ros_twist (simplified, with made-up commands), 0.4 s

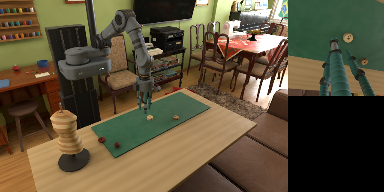R 468 222 915, -1 0 -100, -86 51 0, 49. Base. Camera 1221 -324 1526, -71 51 -49, 58 81 -1

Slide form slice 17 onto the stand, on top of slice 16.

twist: {linear: {x: -0.040, y: 0.117, z: -0.130}, angular: {x: -0.01, y: 0.00, z: 0.46}}
gripper: {position: 0.049}
cmd_vel: {linear: {x: 0.000, y: 0.000}, angular: {z: 0.000}}
